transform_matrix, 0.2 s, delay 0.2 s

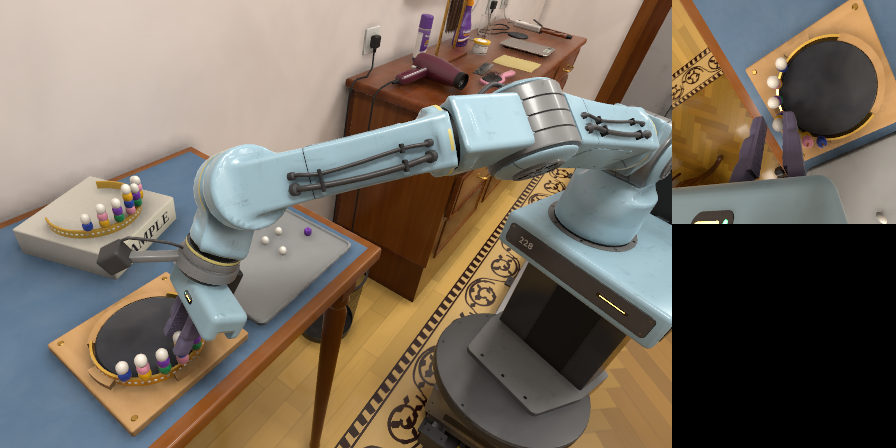R 850 -91 864, 47 2 -88, 4 -100 0, 20. Camera 905 257 1289, -49 -62 -61, -83 55 10
matrix: 0.883 0.037 0.468 0.850 0.032 -0.999 0.019 -0.091 0.469 -0.002 -0.883 0.864; gripper: 0.020

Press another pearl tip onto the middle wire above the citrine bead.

matrix: 0.883 0.037 0.469 0.848 0.032 -0.999 0.019 -0.094 0.469 -0.002 -0.883 0.868
